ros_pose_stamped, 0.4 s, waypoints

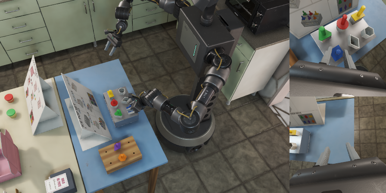R 579 -292 186, 56 17 -81, 28 -96 0, 52. L 572 156 120, 44 -39 -81, -67 -74 0, 35. Camera 819 1014 1501, -21 -53 -82, -94 35 2
right_pose: {position: {x: 0.5794, y: -0.2924, z: 0.1856}, orientation: {x: -0.942, y: -0.134, z: -0.304, w: 0.045}}
right_gripper: {position: 0.0517}
left_pose: {position: {x: 0.5718, y: 0.1561, z: 0.1203}, orientation: {x: 0.886, y: -0.345, z: 0.289, w: 0.110}}
left_gripper: {position: 0.0354}

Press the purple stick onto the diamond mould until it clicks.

right_pose: {position: {x: 0.5794, y: -0.2917, z: 0.1858}, orientation: {x: -0.942, y: -0.135, z: -0.303, w: 0.045}}
left_pose: {position: {x: 0.5662, y: 0.1610, z: 0.1297}, orientation: {x: 0.888, y: -0.341, z: 0.290, w: 0.108}}
